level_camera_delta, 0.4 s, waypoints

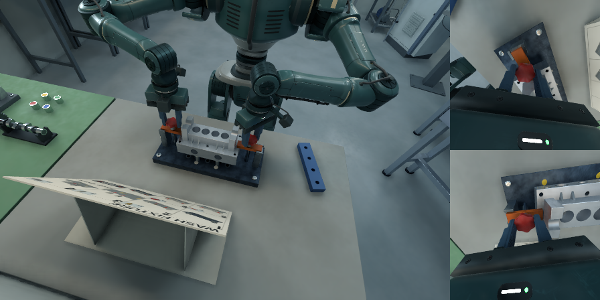R -143 479 489, -1 100 -2, 99 1 -13, 36. L 107 480 430, 0 100 0, -81 0 -59, 36. Base. Camera 618, 4 78 62, 100 -6 0

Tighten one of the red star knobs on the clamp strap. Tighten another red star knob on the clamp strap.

R500500500500603498490 L500501499501604499464 B500500500
